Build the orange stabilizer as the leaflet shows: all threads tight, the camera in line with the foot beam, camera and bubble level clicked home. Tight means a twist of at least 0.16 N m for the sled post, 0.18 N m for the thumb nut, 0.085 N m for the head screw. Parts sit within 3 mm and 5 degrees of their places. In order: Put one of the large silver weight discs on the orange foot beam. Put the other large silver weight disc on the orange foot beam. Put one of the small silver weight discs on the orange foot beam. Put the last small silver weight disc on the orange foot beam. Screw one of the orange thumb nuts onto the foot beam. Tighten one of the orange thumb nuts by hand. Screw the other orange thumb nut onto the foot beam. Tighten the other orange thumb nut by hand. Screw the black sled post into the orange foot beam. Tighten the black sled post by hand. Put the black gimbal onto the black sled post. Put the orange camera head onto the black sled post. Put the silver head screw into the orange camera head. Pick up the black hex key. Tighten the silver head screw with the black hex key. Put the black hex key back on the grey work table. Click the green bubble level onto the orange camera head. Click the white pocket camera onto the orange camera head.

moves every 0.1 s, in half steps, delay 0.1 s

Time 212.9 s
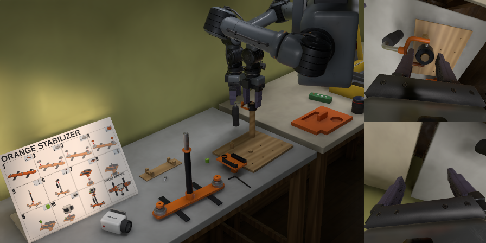C527 R554739765500600500470500405094e611648803 L566723712500600500568500427049e532617658

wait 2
L500500500500500500460
L500500500500500500460
L500500500500500500460
hold
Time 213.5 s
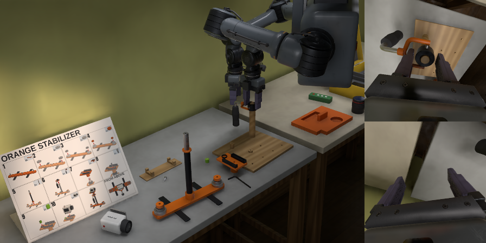C527 R554739765500600500470500405094e611648804 L566723712500600500568500427049e532617658

L500500500500500500460
L500500500500500500490
L500500500500500500490
L500500500500500500490
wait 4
L500472500
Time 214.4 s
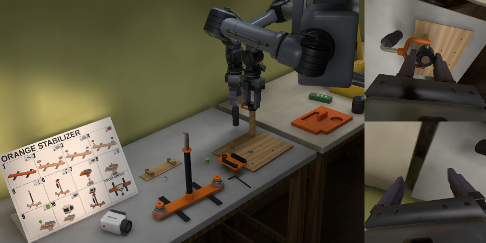C527 R554739765500600500470500405094e611648804 L566722712500600500568500427039e532617658

L499442496500498500500
L491428485500488500500
L482426471500476500500
L466432447500456500500
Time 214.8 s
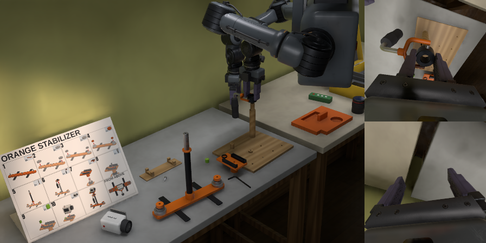C527 R554739765500600500470500405094e611648804 L564708709500600500575500434039e529609651

L452440426498436500500
L446444417500428500500e473450399
L447444414500428500500e484442395
L447444414498428500500e486458393
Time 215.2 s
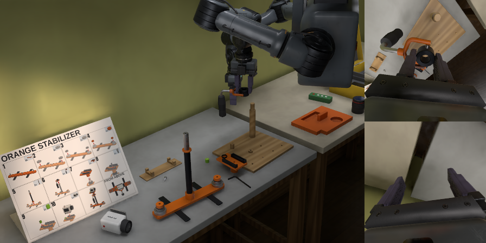C527 R554739765500600500470500405094e611648804 L553695691500600501598500480039e522599629

L446444417498428500500e498454389
L446444417500428500500e510454388
L447446414500428500500e520456388
L447450412498428500500e528460391
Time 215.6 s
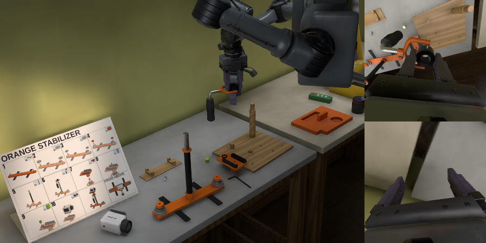C527 R554739765500600500470500405094e611648803 L541683672500600501593500536039e523590603

L445454413498426500500e531474394
L443462411500426500500e536480400
L440472407500426500500e537490404
L440484405498428500500e539496413
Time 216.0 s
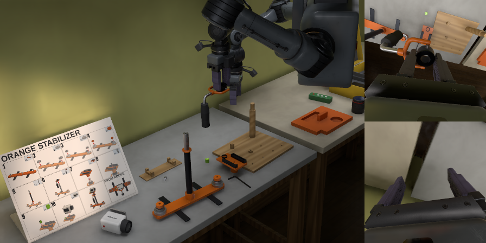C527 R554739765500600500470500405094e611648804 L528674652500600501559499581039e531586580

L439492404498428500500e538504420
L439496404498428500500e533516425
L437500404498428500500e528528430
L437500404498428500500e530520442
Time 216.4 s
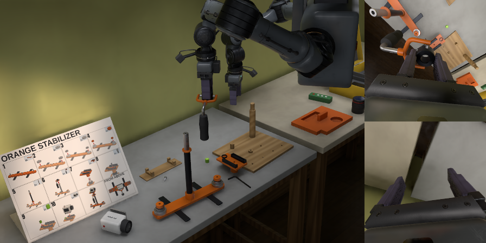C527 R554739765500600500470500405094e612648804 L514674631501600501506499600039e538590562

L437498402498428500500e533512449
L437498404498430502500e526518456
L442504409498434502500e517528462
L459522434498452500500e506526477
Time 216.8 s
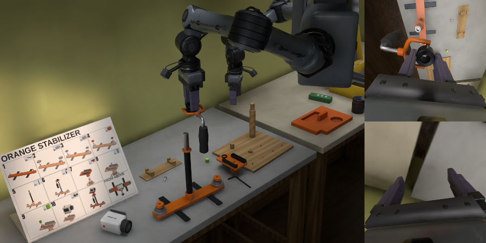C527 R554739765500600500470500405094e611648804 L501674610500600501454499589039e544594551

L475536464498472500500
L487526484
L497508494498498500500
hold
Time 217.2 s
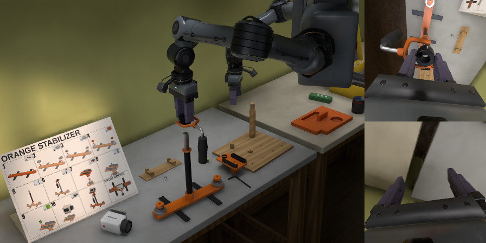C527 R554739765500600500470500405094e611648804 L498679605500600500443500582039e544598549

hold
L498516502
L498534502
L500538502
